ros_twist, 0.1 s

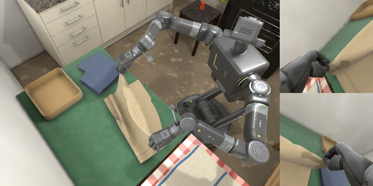R 669 -153 1007, 25 2 -97, 96 6 26, 0, tips 14 52 119, 19 57 125, 3 57 125, -12 52 122, -28 54 109. L 631 269 916, 24 2 -97, -97 -7 -24, 0, tips 16 -50 121, 25 -58 126, 4 -57 125, -12 -51 122, -27 -53 109. Base. Camera 794 533 1871, -17 -51 -85, -95 32 0

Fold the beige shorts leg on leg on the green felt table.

right_twist: {linear: {x: 0.013, y: 0.006, z: 0.026}, angular: {x: 0.00, y: -0.13, z: 0.04}}
right_gripper: {position: 0.000}
right_thumb: {thumb_x: 0.000, thumb_y: 0.000, thumb_z: 0.000}
right_index: {index_x: 0.000, index_y: 0.000, index_z: 0.000}
right_middle: {middle_x: 0.000, middle_y: 0.000, middle_z: 0.000}
right_ring: {ring_x: 0.000, ring_y: 0.000, ring_z: 0.000}
right_little: {little_x: 0.000, little_y: 0.000, little_z: 0.000}
left_twist: {linear: {x: 0.008, y: 0.002, z: 0.017}, angular: {x: 0.00, y: -0.13, z: 0.04}}
left_gripper: {position: 0.000}
left_thumb: {thumb_x: 0.000, thumb_y: 0.000, thumb_z: 0.000}
left_index: {index_x: 0.000, index_y: 0.000, index_z: 0.000}
left_middle: {middle_x: 0.000, middle_y: 0.000, middle_z: 0.000}
left_ring: {ring_x: 0.000, ring_y: 0.000, ring_z: 0.000}
left_little: {little_x: 0.000, little_y: 0.000, little_z: 0.000}
cmd_vel: {linear: {x: 0.000, y: 0.000}, angular: {z: 0.00}}
